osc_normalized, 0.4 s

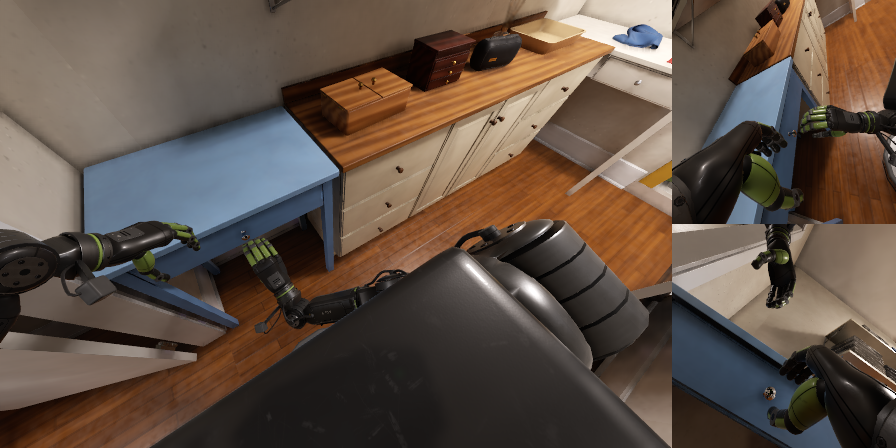R 456 20 41, 98 10 -18, 18 4 98, 49, tips 15 15 124, 21 78 125, 4 79 126, -12 79 122, -28 81 109. L 425 145 195, 0 0 -100, -54 84 0, 64, tips 15 -7 125, 21 -86 126, 4 -86 126, -13 -87 121, -28 -89 109. Base. Camera 80 -36 641, 46 -29 -84, -53 -85 0

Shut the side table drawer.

[-0.118, 0.000, 0.005, 0.000, 0.000, 0.000, -0.01, 0.000, 0.000, 0.000, 0.000, 0.000, 0.000, 0.000, 0.000, 0.000, 0.000, 0.000, 0.000, 0.000, 0.000, 0.000, 0.000, 0.000, 0.000, 0.000, 0.000, 0.000, -0.34, 0.000, 0.000, 0.000, 0.000, 0.000, 0.000, 0.000, 0.000, 0.000, 0.000, 0.000, 0.000, 0.000, 0.000, 0.000, 0.000, 0.000, 0.000]
